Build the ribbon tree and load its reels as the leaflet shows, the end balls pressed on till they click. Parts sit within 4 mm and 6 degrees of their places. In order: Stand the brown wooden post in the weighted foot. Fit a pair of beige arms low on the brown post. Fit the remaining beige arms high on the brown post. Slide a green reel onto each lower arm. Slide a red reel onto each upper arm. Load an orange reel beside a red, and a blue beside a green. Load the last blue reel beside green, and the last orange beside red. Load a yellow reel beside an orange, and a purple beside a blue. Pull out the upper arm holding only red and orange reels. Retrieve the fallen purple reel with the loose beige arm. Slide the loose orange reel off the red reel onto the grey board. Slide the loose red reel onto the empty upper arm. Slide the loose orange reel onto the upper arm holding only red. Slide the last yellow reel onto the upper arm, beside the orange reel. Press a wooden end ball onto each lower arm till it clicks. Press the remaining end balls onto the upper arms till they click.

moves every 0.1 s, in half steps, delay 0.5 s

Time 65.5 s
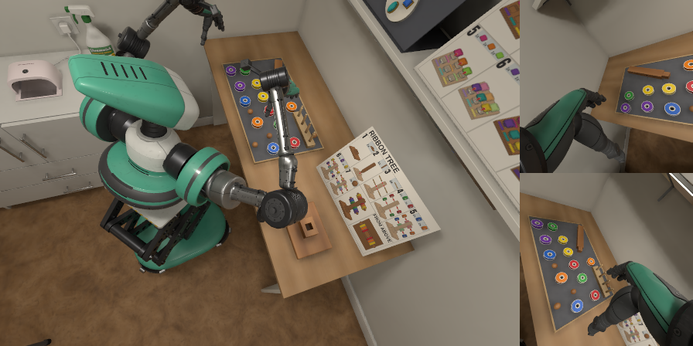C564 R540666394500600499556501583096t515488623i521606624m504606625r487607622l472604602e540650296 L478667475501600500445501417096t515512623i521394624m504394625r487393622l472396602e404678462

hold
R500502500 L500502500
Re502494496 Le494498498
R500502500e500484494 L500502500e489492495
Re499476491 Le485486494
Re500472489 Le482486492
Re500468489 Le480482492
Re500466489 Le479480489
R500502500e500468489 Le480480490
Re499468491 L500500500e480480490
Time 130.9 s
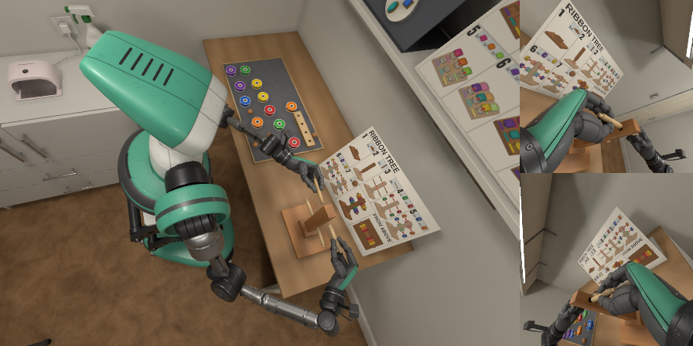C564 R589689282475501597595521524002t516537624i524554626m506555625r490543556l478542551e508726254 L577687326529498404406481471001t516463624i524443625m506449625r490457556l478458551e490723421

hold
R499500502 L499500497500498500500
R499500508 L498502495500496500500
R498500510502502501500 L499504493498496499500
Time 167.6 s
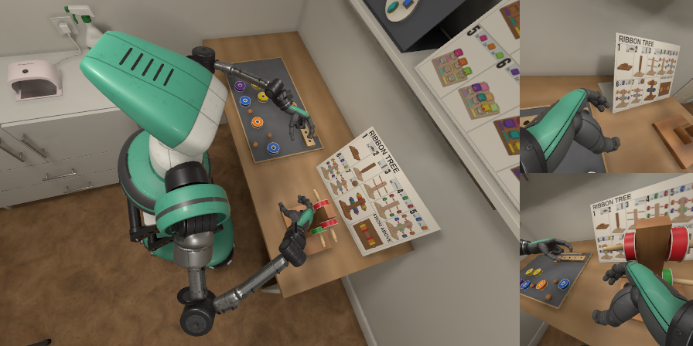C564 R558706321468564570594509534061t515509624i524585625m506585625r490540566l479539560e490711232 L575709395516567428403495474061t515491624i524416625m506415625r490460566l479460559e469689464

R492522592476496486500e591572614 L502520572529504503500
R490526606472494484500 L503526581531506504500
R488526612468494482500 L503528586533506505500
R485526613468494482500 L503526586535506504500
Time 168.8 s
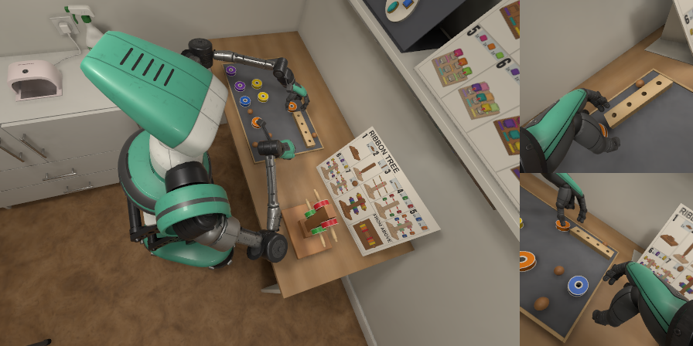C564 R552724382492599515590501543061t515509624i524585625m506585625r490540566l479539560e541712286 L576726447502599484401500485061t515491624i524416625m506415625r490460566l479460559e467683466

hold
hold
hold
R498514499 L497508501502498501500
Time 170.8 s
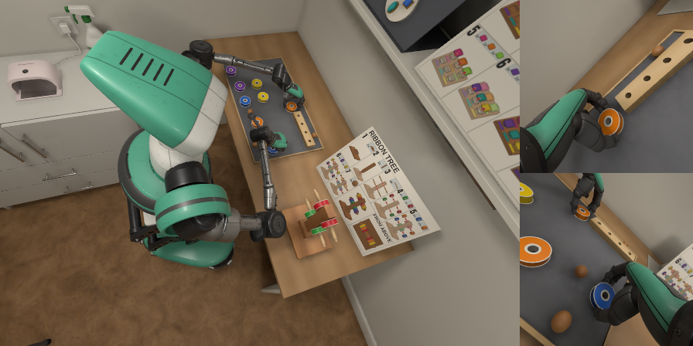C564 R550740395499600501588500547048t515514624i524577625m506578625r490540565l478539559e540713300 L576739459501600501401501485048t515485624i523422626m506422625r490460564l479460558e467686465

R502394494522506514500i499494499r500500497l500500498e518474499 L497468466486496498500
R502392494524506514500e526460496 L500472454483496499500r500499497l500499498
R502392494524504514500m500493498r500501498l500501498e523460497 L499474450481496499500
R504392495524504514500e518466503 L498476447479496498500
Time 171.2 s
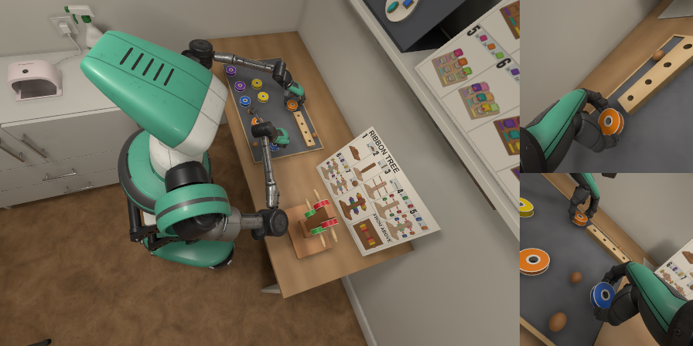C564 R550729395497600504588501547047t515515624i524576626m506577625r490540561l479539555e541711301 L576734458501600501401501485047t515485624i524423625m507423626r490460561l479460555e467685466

R502392494524504514500e522458500 L498478447477496497500t501486498r499499499l500499499
R502394494523504512500r499501499l500501499e520456500 L498478447477498497500
R502394494525504513500e518452499 L498476447479498498500
R502394494524504514500e519450497 L498478447479496498500r500498499
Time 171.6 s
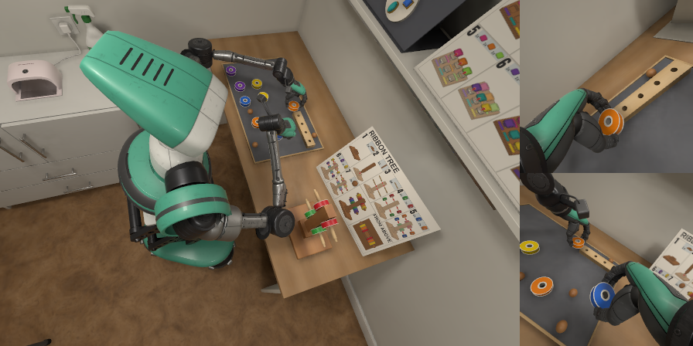C564 R550706395488597522590501543047t516515624i524576626m506577625r491540558l479539553e545705301 L576728450502599490401501483047t515485624i524423625m507423626r490459558l479460553e467684466

R504396491524506514500m500494499r500501499l500501499e514458502 L498480447479496498500
R509398478526506515500 L498478447479496498500
R514408460526506515500 L497476449479496498500
R523432434527504513500 L498478447480496496500
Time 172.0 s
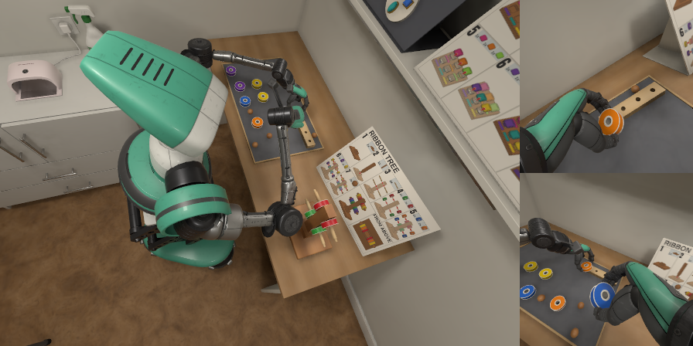C564 R551683394480590539591503541047t516515625i524576626m506577625r490541557l478541552e550696301 L576723438505597474402500480047t515485624i524423625m507423626r490458556l478458552e467684466

R531458411525504513500 L499478445478496495500e502498501
R534482397521504511500 L497478445477496497500
R535498395518504510500 L498478447479496498500
R534504397516502509500 L498478447479496498500
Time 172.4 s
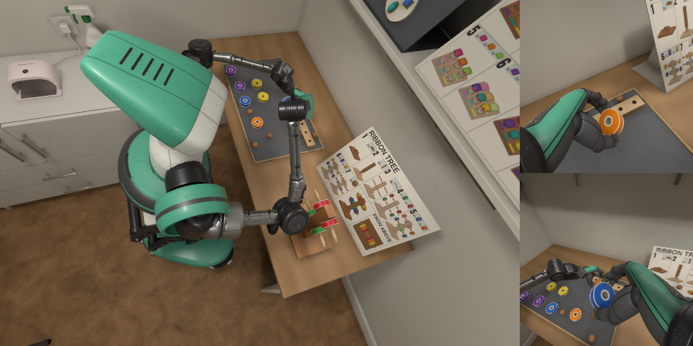C564 R552660391472578556592506538047t516515625i524576626m506577625r490542556l478542551e553687301 L575718426508591460403498477047t515485624i524423625m507423626r490457556l478458551e467684466

R534506397514502508500 L498478447479498498500
R535506395514502508500 L498480447479498498500
R537506396515502511500e464532435 L498480447479496498500
R537506396515502511500e462524430 L498480447480496496500
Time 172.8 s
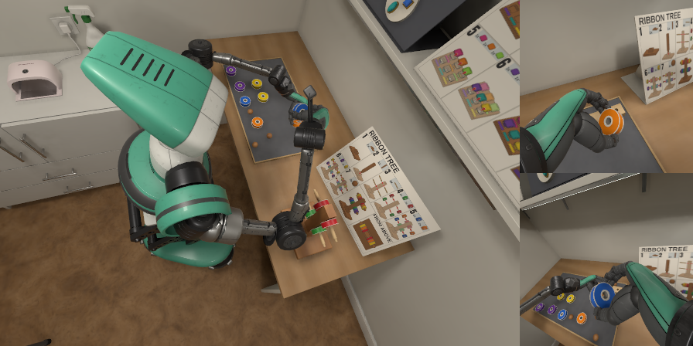C564 R559652372468564570593508536047t516515625i524576626m506577626r490542556l478542551e552693291 L575713414512584446403497475047t515485624i524423625m507423626r490457556l478458551e467684466

R535504395516504509500 L497478445478496495500
R534504397516504509500 L496480446477496497500
R536506398514502508500 L498480447479496498500
R536506398513502510500 L498480447479496498500
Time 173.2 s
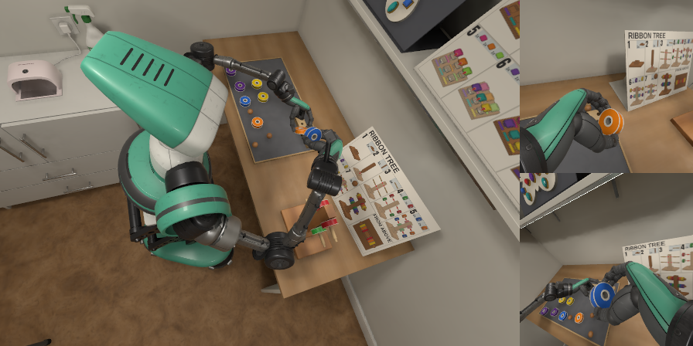C564 R566652350466553578593510535047t516515625i524576626m506577626r490542556l478542551e546702276 L575708402514574434404495473047t515485624i524423625m507423626r490457556l478458551e469686465

R534506397515502511500e472504458 L498480447479496498500
R534506397516502509500e474498459 L499478445480496496500
R534504397516504509500e481494468 L497478445480496496500
R536504398516502509500e479488461 L496480446479496498500
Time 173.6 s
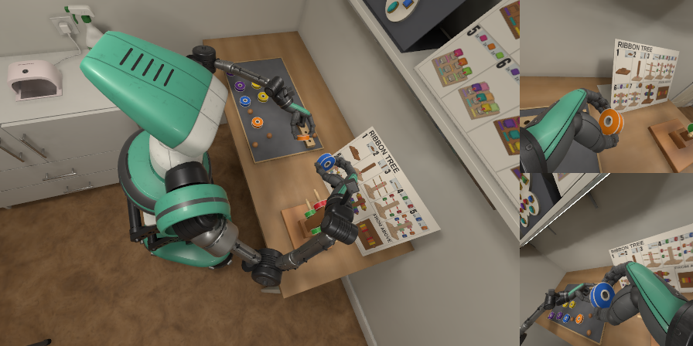C564 R573652331465542584594512533047t516515625i524576626m506577626r490542556l478542551e538708264 L575704391518564425404494471047t515485624i524423625m507423626r490457556l478458551e471689464

R535508400516502509500e483484463 L498480447477496497500
R533518401516504509500 L499482445477496497500
R530532406516504509500e481496477 L499482445480496496500
R526560428514504508500e470510479 L497484445480496496500
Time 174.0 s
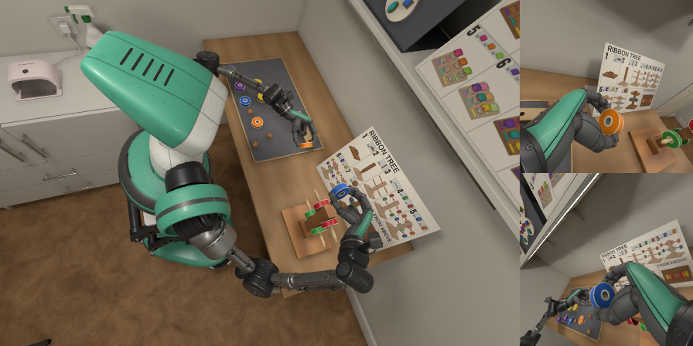C564 R582653306464527589593515533047t516515625i524576626m506577626r490542556l478542551e533709257 L575698378522550416405491470047t515485624i524423625m507423626r490457556l478458551e474693461

R516586450512502507500e467530495 L497484445479496498500
R508600475510502506500 L498488443479496498500
R503606493507502505500 L500492444479496498500
R500608500505500504500 L500492444477496497500
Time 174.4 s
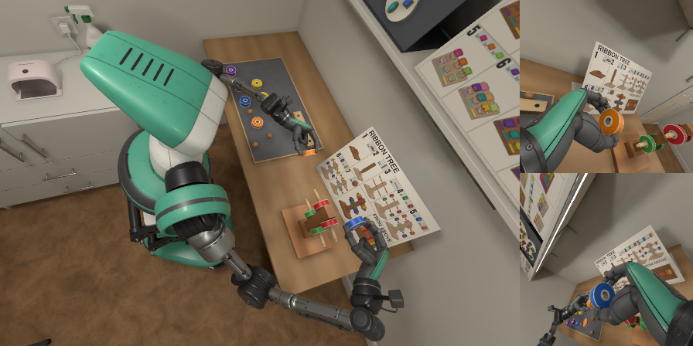C564 R590655284465514593593517533047t516515625i524576626m506577626r490542556l478542551e529707250 L575694366526535410406488469047t515485624i524423625m507423626r490457556l478458551e478699457

R497608501506500502500 L498494443478496495500t502486498i499507499m499507498e510548446
R497610501506502502500 L497498445480496496500
R499608502505502504500 L496500446481496499500
R499602502505500504500 L498500454484496498500
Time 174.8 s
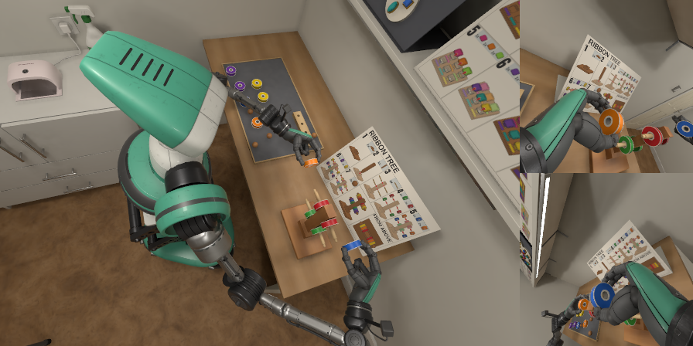C564 R593674275466503594593519532047t516515625i524576626m506577626r490542556l478542551e522713249 L575690353529520406406485468047t515485624i524423625m507423626r490457556l478458551e482707449

R498592504506500502500 L498502464488496497500
R498568504 L499502476492498499500
R499544502501500503500 L498502484494500500500
R500522500 L499500491
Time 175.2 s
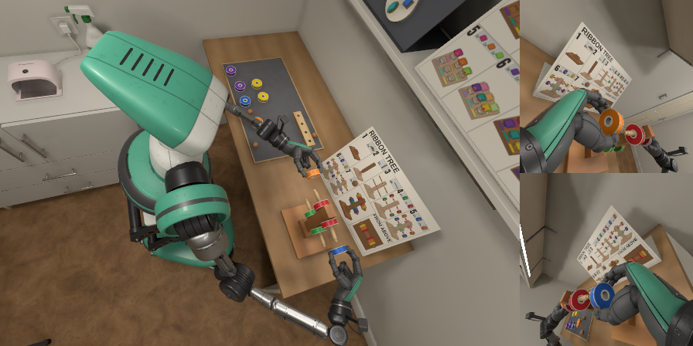C564 R593698275467498594592520532047t516515625i524576626m506577626r490542556l478542551e515722254 L575689341531505405407482468047t516485624i524423625m506423625r490457556l478458551e485718437

hold
Lt500486498
hold
hold
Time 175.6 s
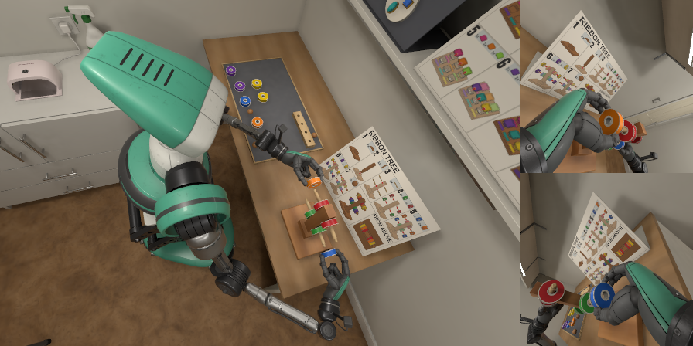C564 R593715275467494594592520533047t516515625i524576626m506577626r490542556l478542551e511727258 L575689334533497406407481468047t516485624i524423625m506423625r490457556l478458551e484725427

hold
R497496501500502500500 L498500499
R494494504 L495500496
R493492506500504500500 L492500492
R495492507 L495500491t499486498m501506498
R495492507498502499500 L499500491
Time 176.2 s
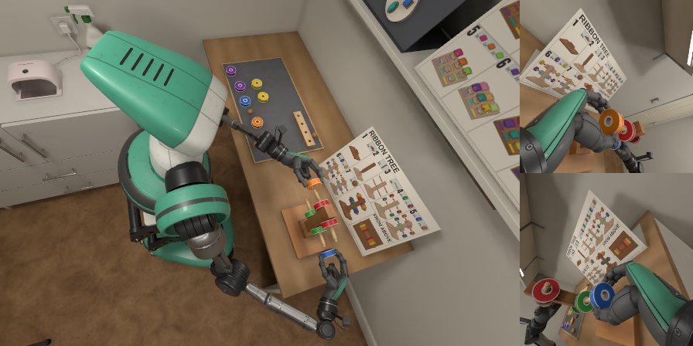C564 R593717275467494594592521533047t516515625i524576626m506577626r490542556l478542551e511727258 L575689333533496406407481468047t516485624i524423625m506423625r490457556l478458551e484726425

R495494507 L502500490
R495496507500502500500 L502500490
R496496509 L502500490e507498494
R495498511 L504498491e507498494
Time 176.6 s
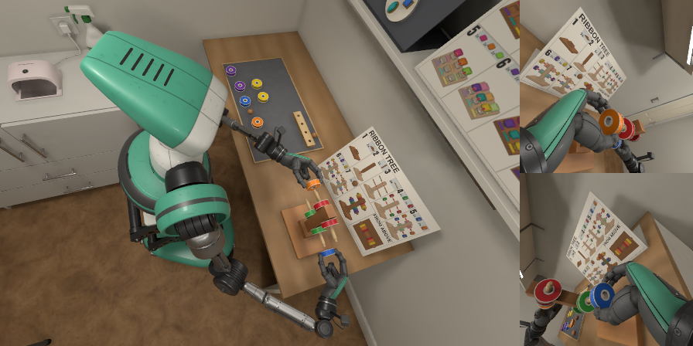C564 R592716276470494595593521531047t516515625i524576626m506577626r490542556l478542551e509728258 L574689332533496406407481468047t516485624i524423625m506423625r490457556l478458551e484726425

R495500511 L503498493e506498492
R496498509 L501498492e506500492
R496498509 L502498490e506500492
R498500510 L504500491e506500490
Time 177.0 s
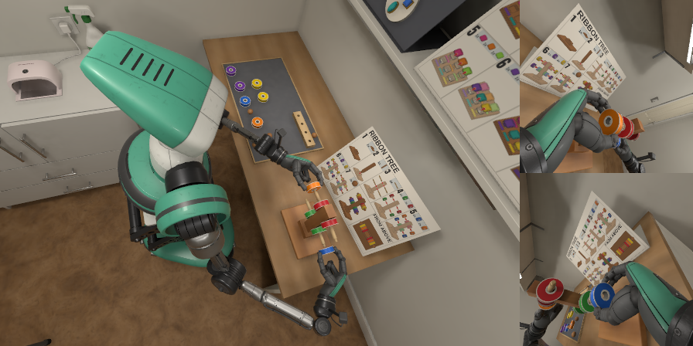C564 R591715277471495596593521530047t516515625i524576626m506577626r490542556l478542551e508729259 L574690330533496406407481468047t514485624i524423625m507423625r490457556l478458551e484727423

R498498510 L504498491t502487498e504500491
R496498509 L502500490e506500492
R496498509 L502498490
R496500509 L504500491
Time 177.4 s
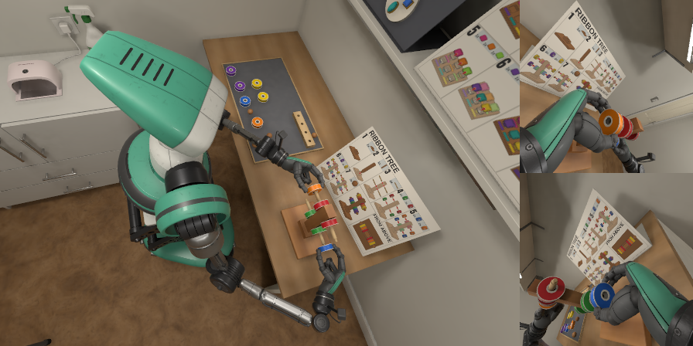C564 R590715280471495595593521530047t516515625i524576626m506577626r490542556l478542551e506730260 L575689328533496406407481468047t514485624i524423625m507423625r490457556l478458551e486726421

R498500510 L504498491
R498500510 L503498488
R496498509 L503498488500502500500
R496498509 L505500489
